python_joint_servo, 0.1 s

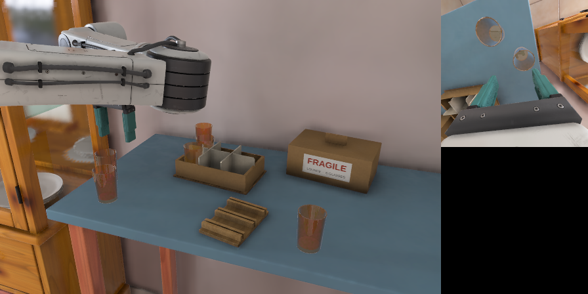R joints 44 81 -90 120 82 -94 77, 801 68 128, 0 0 -100, 2 100 0, 73. Torso joints 409. Base. Camera 136 -533 461, 83 40 -39, 43 -90 0
arm.servo_j([0.762, 1.422, -1.566, 2.094, 1.440, -1.648, 1.348])
arm.gripper.move(0.073)
torso.move(0.409)
base.move(0.000, 0.000, 0.000)

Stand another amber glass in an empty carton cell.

arm.servo_j([0.730, 1.398, -1.585, 2.133, 1.416, -1.648, 1.419])
